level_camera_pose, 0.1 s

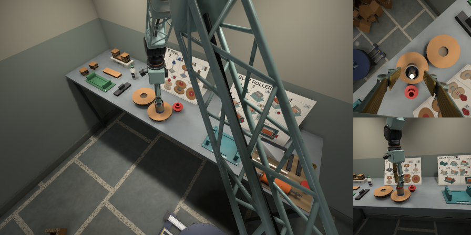R -113 716 683, -4 100 -1, -12 1 99, 84. Base. Camera 864, 0 80 60, 100 0 0
R472679421496600499488501599084 B500500500

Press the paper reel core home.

R472679421500600500488500599084
